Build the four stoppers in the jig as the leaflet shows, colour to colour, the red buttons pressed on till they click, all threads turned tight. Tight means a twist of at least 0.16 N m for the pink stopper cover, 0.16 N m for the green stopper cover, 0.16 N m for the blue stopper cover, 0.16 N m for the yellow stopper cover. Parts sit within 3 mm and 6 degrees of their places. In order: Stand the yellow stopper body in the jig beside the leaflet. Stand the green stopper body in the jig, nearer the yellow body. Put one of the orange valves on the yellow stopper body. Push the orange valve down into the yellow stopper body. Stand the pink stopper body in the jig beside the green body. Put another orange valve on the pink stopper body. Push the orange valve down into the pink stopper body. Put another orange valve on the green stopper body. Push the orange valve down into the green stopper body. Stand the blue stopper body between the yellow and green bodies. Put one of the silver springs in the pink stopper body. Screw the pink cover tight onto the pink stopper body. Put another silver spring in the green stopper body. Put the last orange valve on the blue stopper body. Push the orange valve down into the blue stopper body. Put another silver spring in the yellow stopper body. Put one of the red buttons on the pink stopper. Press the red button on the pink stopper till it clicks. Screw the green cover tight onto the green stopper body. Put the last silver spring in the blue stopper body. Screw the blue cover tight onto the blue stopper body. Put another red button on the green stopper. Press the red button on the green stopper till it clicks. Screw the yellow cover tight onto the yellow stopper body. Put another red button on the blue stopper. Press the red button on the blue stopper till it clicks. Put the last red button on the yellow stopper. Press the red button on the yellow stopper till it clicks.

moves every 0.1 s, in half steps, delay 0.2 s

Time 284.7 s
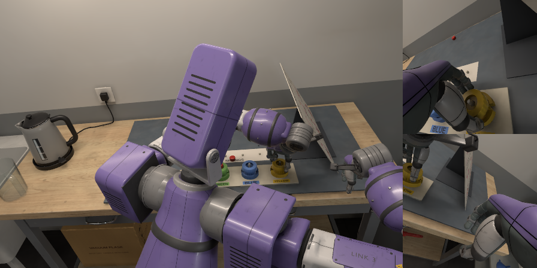C536 R590688411500600500527500596031t515524625i524570625m506570626r490540566e587650313 L548702455500600500543500410054t515488625i524419626m506420626r490460566e490645457

L500504500500536500500t501474494i499511498m500510496e479480515
L502502500500538500500t500473494i499514498m500512497r500500497
L502500500500536500500t500472493i499517497m500514496r500500497
L502500502500536500500r500500497
L502500502500536500500r500500497
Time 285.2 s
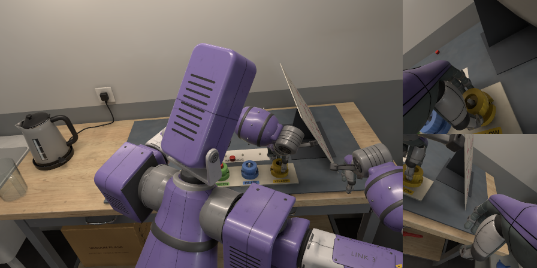C536 R590688411500600500527499596031t515524625i524570625m506570626r490540566e587649313 L548702455500600500513500401046t517483624i524421625m505423625r490460563e484641461

L502500500500528498500t498472493m501513497r500499497
L502500500500518498500
L502500500500514500500
L502502500500514500500t496472493r500499498
L502502500500514500500
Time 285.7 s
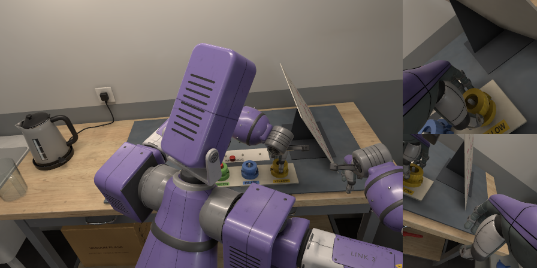C536 R590688411500600500527500596031t515524625i524570625m506570626r490540566e587649313 L548702455500600500487500401045t518483624i524422625m505424625r490459558e479640465

L502500500500514500500
L504500500500514500500t495472493m502513497r499499499
L500500500500496500500
Lt493472493i499515498
hold
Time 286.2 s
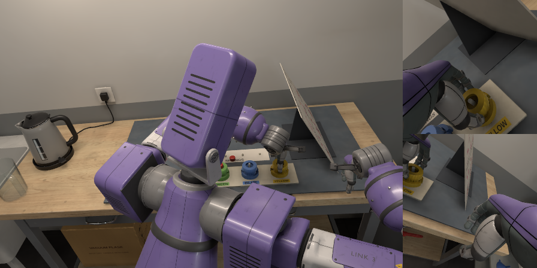C536 R590688411500600500527500596031t515524625i524570625m506570626r490540566e587649313 L548702455500600500476500403045t519483624i523422625m505424625r490458556e477639466

hold
hold
L502502500500484500500t493472492
L502502500500470500500t494479495i499511498m501510497
L502500500500478500500t500493499i499504499m500504499
L500498500t505501500i499499500m499500500
